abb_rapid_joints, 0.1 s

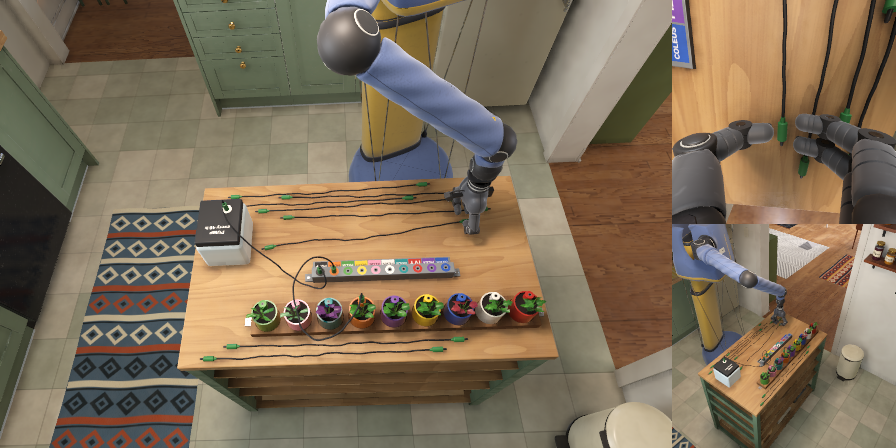R joints 93 32 -129 100 -53 -4 -8, 721 -205 902, 0 0 -100, -96 28 0, 24, tips 0 -24 158, 15 22 160, -15 23 160. Torso joints 919. Base. Camera 1235 -769 2071, -48 15 -87, 37 93 -4
MoveAbsJ [92.7,31.5,-128.9,99.5,-52.7,-3.8,-7.5], vmax, fine, tool0;
g_MoveTo 23.7;
Set_thumb [0.0,-23.8,158.5];
Set_index [15.2,22.2,159.8];
Set_middle [-15.2,22.6,160.0];
Set_torso [919.0];
Set_base [0.0,0.0,0.0];

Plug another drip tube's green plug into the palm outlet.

MoveAbsJ [88.2,33.4,-123.3,98.2,-56.2,-6.3,-10.6], vmax, fine, tool0;
g_MoveTo 23.9;
Set_index [15.2,22.4,159.3];
Set_middle [-15.2,22.5,160.1];
Set_torso [920.6];
Set_base [0.0,-0.1,0.0];
